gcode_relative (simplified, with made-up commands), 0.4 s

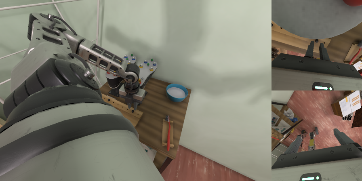R 379 -270 263, 0 0 -100, 0 -100 0, 110. L 259 380 65, 0 0 -100, 59 -81 0, 20. Base. Head 58 44. Camera 84 70 526, 38 61 -70, 85 -53 0

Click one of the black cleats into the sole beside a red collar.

T2 G91 G1 X0.0 Y-0.1 Z-3.4
